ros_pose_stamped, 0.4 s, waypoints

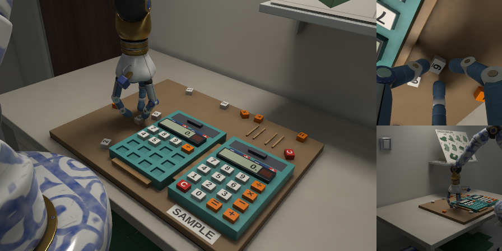R 467 179 852, -1 -2 -100, -2 100 -1, 29, tips 0 -22 147, 20 11 146, -19 11 147. Base. Camera 17 -328 1252, 66 51 -55, 64 -77 5
pose: {position: {x: 0.4675, y: 0.1793, z: 0.8521}, orientation: {x: 0.012, y: -1.000, z: 0.008, w: 0.004}}
gripper: {position: 0.0290}
thumb: {thumb_x: 0.0000, thumb_y: -0.0224, thumb_z: 0.1466}
index: {index_x: 0.0198, index_y: 0.0115, index_z: 0.1464}
middle: {middle_x: -0.0194, middle_y: 0.0109, middle_z: 0.1470}
base: {forward: 0.0000, left: 0.0000, turn_left: 0.000}

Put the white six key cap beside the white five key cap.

pose: {position: {x: 0.4678, y: 0.1794, z: 0.8393}, orientation: {x: 0.007, y: -1.000, z: 0.005, w: 0.001}}
gripper: {position: 0.0289}
thumb: {thumb_x: 0.0000, thumb_y: -0.0225, thumb_z: 0.1466}
index: {index_x: 0.0199, index_y: 0.0116, index_z: 0.1464}
middle: {middle_x: -0.0189, middle_y: 0.0105, middle_z: 0.1470}
base: {forward: 0.0000, left: 0.0001, turn_left: 0.000}
